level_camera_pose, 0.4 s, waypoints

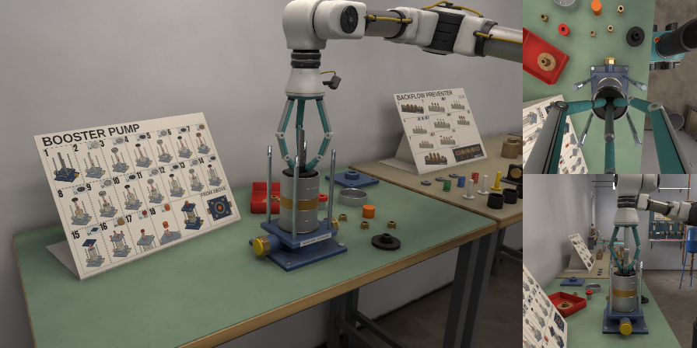R 88 260 872, 0 100 0, 5 0 -100, 17, tips 0 -15 199, 12 7 199, -14 8 199. Camera 458, 0 31 95, 100 -1 0
R522565468500600500505500400017t500500500i500500500m500500500

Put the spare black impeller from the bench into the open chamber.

R522568468500600500505500400002t500504499i494497498m507497498
